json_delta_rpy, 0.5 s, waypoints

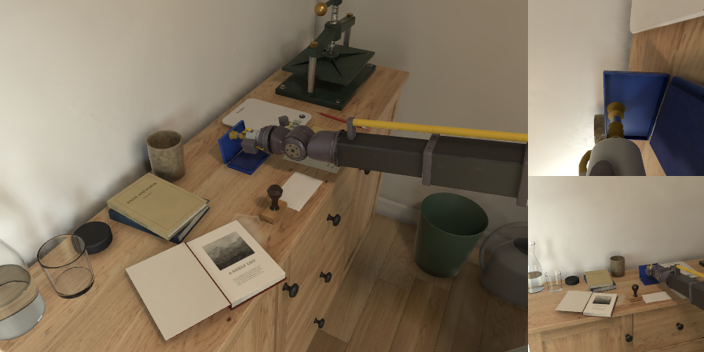R 734 -686 861, 69 -70 -19, -32 -6 -95, 0. Camera 917 245 1465, -22 -76 -61, -96 27 0

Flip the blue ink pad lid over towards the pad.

{"arm": {"position": {"x": -15.6, "y": 15.8, "z": 1.6}, "rotation": {"roll": -12.1, "pitch": -11.7, "yaw": 1.3}}}
